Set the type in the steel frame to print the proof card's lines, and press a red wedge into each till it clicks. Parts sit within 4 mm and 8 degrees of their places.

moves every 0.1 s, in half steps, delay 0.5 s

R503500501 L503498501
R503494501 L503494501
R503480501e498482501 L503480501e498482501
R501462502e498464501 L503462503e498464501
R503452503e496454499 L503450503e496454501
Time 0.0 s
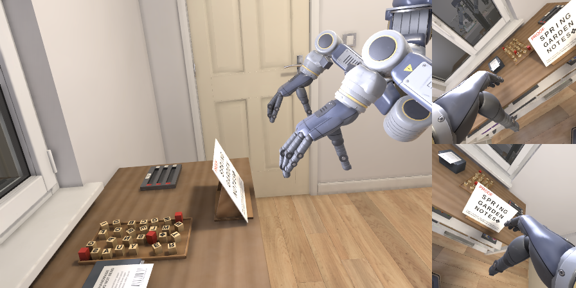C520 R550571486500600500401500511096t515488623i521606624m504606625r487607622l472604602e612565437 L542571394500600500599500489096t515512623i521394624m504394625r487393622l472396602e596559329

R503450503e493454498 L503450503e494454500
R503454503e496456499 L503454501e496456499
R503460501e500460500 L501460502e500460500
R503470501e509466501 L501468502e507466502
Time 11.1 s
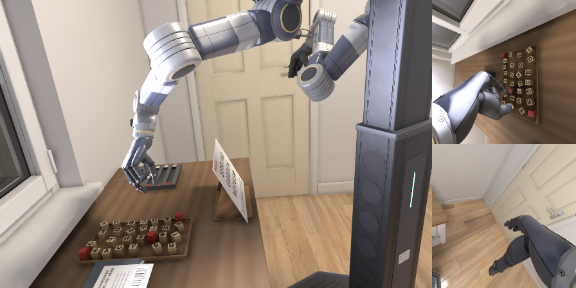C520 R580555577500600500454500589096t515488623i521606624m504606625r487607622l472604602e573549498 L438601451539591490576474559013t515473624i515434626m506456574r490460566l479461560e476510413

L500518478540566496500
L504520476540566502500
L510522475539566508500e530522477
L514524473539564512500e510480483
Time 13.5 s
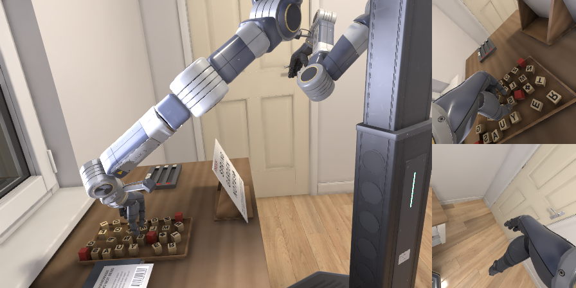C520 R580555577500600500454500589096t515488623i521606624m504606625r487607622l472604602e573549498 L433623433500600500492500400013t515473624i515434626m506456574r490460566l479461560e488528407

L504510500
L502510500
L502508500
L502508500
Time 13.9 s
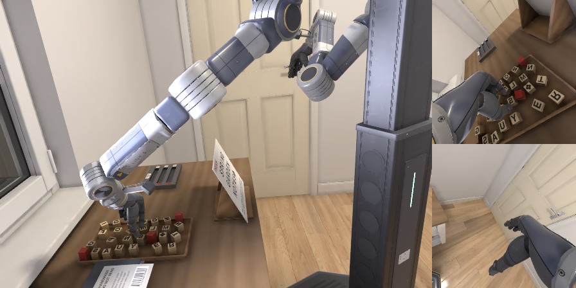C520 R580555577500600500454500589096t515488623i521606624m504606625r487607622l472604602e573549498 L432625434500600500491500400013t515473624i515434626m506456574r490460566l479461560e487529408

L502510498
L502510500
L504510500
L504508500
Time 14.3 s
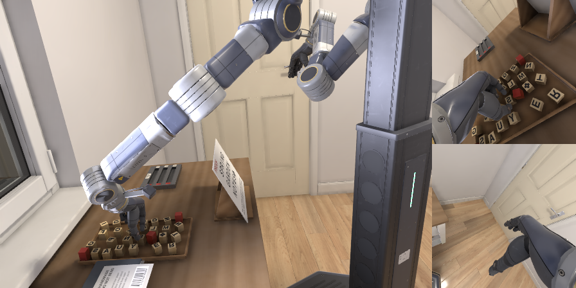C520 R580555577500600500454500589096t515488623i521606624m504606625r487607622l472604602e573549498 L432628434500600500491500400013t515473624i515434626m506456574r490460566l479461560e487531410

hold
hold
hold
Lt500495500i500506500
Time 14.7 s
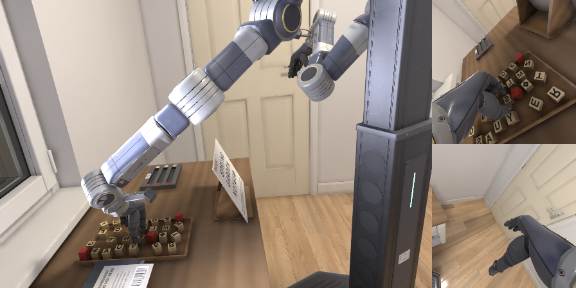C520 R580555577500600500454500589096t515488623i521606624m504606625r487607622l472604602e573549498 L432631434500600500491500400013t515473624i515434626m506456574r490460566l479461560e486534413

hold
Lt500495500i501506500
Lt500499500i500503499
Lt501493498i502509497m500500499r500500499l500500499
Lt501487496i502514495m500500497r500500497l501500497
L502490500t502484495i503515495
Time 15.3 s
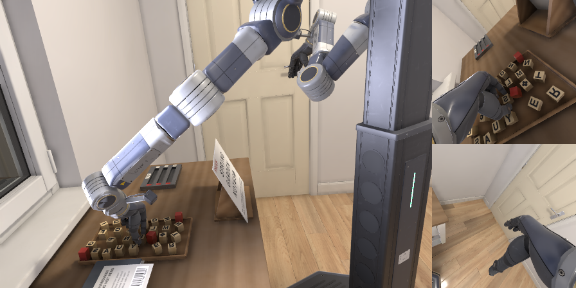C520 R580555577500600500454500589096t515488623i521606624m504606625r487607622l472604602e573549498 L432631434500600500491500400011t515472624i515435626m506456574r490460566l479461560e486534414

L502472500500496502500i502515495m500500497r500500497l501499497
L501454506498492502500m500500497r500500497
L498444526490484503500m500500497r500500497l500500498e500422456
L500444542484476501500m500500497r500500497l500500498e481392468
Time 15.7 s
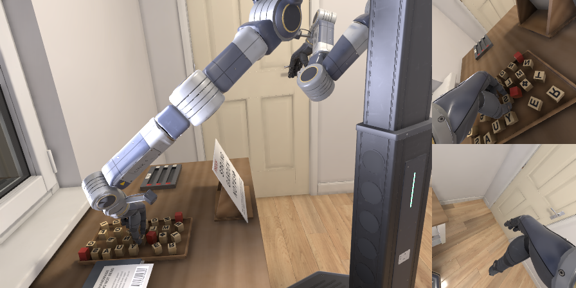C520 R580555577500600500454500589096t515488623i521606624m504606625r487607622l472604602e573549498 L432631434500600500491500400007t515470624i516439625m506456574r490460565l478461559e486534414

L504456560478468500500e467394493
L499474593468460499500m500500497r500499497l500499498e438402542
L494486611464458497500e409406597
L492494605470462497500m500500497l500499498e415430620
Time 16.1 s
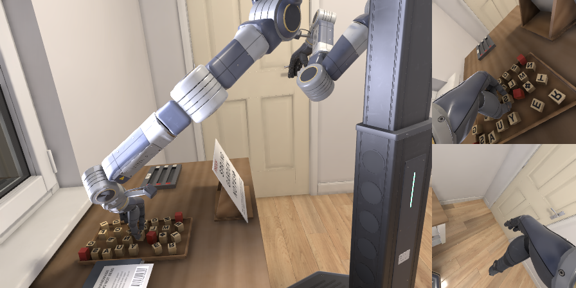C520 R580555577500600500454500589096t515488623i521606624m504606625r487607622l472604602e573549498 L432626434499600499494499400006t515469624i515439625m506456570r490460562l479460556e488530408

L491496593478466496500m500500497r500499499e440466608
L492498591480464496500e457490598
L492498603481458494500e464502608
L491498619486454495500m500499499r499499499l500499499e470514613
